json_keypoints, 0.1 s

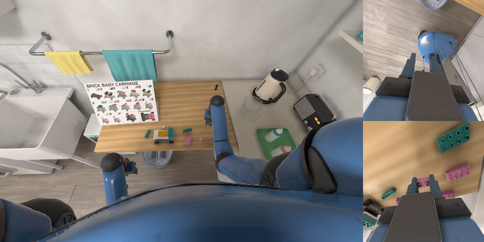R 506 -279 57, -1 0 -100, -32 -95 1, 31. L 265 234 91, 0 0 -100, 0 -100 0, 40. Base. Head -10 59. Camera 97 -11 833, 51 -9 -86, -17 -99 0
{"right": {"points": [507.4, -279.1, 177.4, 514.7, -255.3, 57.3, 498.3, -303.7, 57.6]}, "left": {"points": [265.0, 233.9, 210.8, 265.0, 203.9, 90.7, 265.0, 264.2, 90.8]}, "base": [0.0, 0.0, 0.000], "head": [-0.173, 1.031]}

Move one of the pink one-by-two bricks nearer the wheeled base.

{"right": {"points": [546.8, -233.3, 177.1, 549.3, -223.1, 57.2, 544.9, -242.6, 57.1]}, "left": {"points": [264.7, 233.8, 210.9, 264.8, 203.7, 90.9, 264.7, 264.1, 90.9]}, "base": [0.0, 0.0, -0.001], "head": [-0.175, 1.031]}
